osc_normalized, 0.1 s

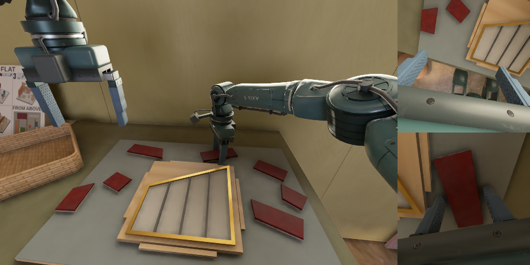R 591 -77 30, 0 0 -100, 98 22 0, 62. L 403 199 256, 0 0 -100, 0 -100 0, 110. Base. Camera 119 -1 398, 85 -1 -52, -1 -100 0

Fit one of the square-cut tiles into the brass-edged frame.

[0.000, 0.000, 0.000, 0.000, 0.000, 0.000, 0.26, 0.000, 0.000, 0.000, 0.000, 0.000, 0.000, -1.00, 0.000, 0.000, 0.000]
